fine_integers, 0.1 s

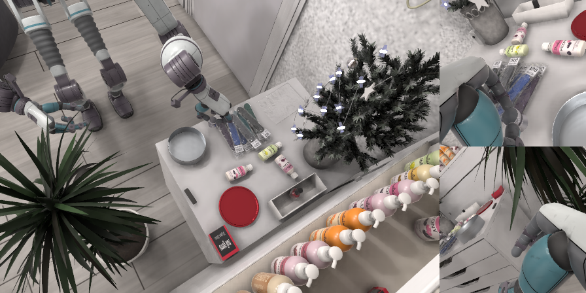R 429 -87 13, 16 92 -35, 98 -17 0, 28, tips 22 24 153, 22 91 154, 8 54 93. L 690 318 60, 1 -1 -100, -66 -75 0, 11, tips 24 -35 133, 26 -78 135, 9 -55 79. Camera 1056 7 932, -28 29 -91, 52 85 11
42939,-8681,1300,-16204,-13577,-11192,2794,2155,2396,15299,2209,9064,15443,846,5395,9251,68961,31768,5998,29358,-11067,241,1108,2416,-3517,13308,2615,-7835,13517,878,-5496,7873

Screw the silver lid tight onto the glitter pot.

42946,-8667,1281,-16212,-13576,-11191,2010,2155,2396,15399,2109,9064,15443,846,5395,9351,68237,31618,3598,29411,-10829,-22,0,2437,-4060,13077,2729,-7153,13262,879,-5499,7864
